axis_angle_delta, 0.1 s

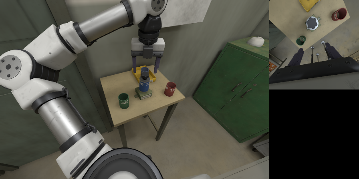R 587 -157 242, 2 0 -100, -29 -96 0, 76. Camera 248 -21 499, 67 -18 -72, -26 -97 0

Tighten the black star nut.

position: -2.7 1.2 0.6; rotation: 0.18 0.98 0.03 0.4
